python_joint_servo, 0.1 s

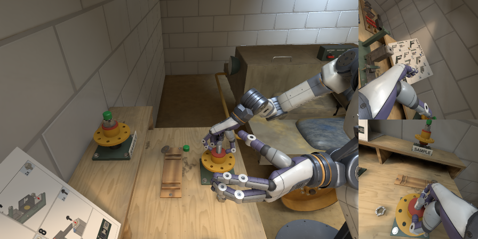R joints 33 27 -37 119 23 -91 70, 538 -91 101, 6 37 -93, 97 -26 -4, 30, tips 16 16 108, 16 76 107, 6 45 63, -10 43 56, -22 41 51. L joints 24 24 -15 137 -12 -71 134, 566 208 370, 86 -49 15, -51 -85 15, 96, tips 15 12 123, 21 -106 124, 4 -106 125, -13 -107 122, -28 -104 102. Torso joints 666. Base. Camera 647 511 658, 4 -83 -56, -100 -2 -4
right.servo_j([0.579, 0.463, -0.644, 2.077, 0.394, -1.595, 1.216])
right.gripper.move(0.030)
right.move_thumb(0.016, 0.016, 0.108)
right.move_index(0.016, 0.076, 0.107)
right.move_middle(0.006, 0.045, 0.063)
right.move_ring(-0.010, 0.043, 0.056)
right.move_little(-0.022, 0.041, 0.051)
left.servo_j([0.418, 0.418, -0.267, 2.396, -0.211, -1.235, 2.338])
left.gripper.move(0.096)
left.move_thumb(0.015, 0.012, 0.123)
left.move_index(0.021, -0.106, 0.124)
left.move_middle(0.004, -0.106, 0.125)
left.move_ring(-0.013, -0.107, 0.122)
left.move_little(-0.028, -0.104, 0.102)
torso.move(0.666)
base.move(0.000, 0.000, 0.000)

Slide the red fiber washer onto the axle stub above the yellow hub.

right.servo_j([0.596, 0.459, -0.637, 2.086, 0.406, -1.620, 1.216])
right.gripper.move(0.031)
right.move_thumb(0.016, 0.014, 0.110)
right.move_index(0.016, 0.078, 0.107)
right.move_middle(0.006, 0.045, 0.064)
right.move_ring(-0.011, 0.043, 0.056)
